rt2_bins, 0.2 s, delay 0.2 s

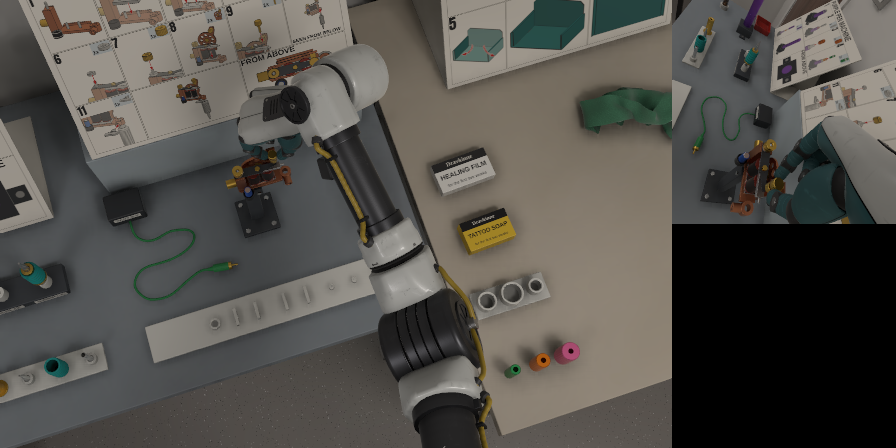R 554 -479 241, 0 2 -100, 78 63 1, 4, tips 15 33 124, 16 58 125, 7 44 69, -10 41 62, -22 41 56. Base. Camera 200 -209 1327, 19 -22 -96, -75 -66 0

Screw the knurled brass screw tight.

0 128 128 128 128 128 128 241 121 131 128 134 126 128 128 128 128 128 128 128 128 128 128 128 128 128
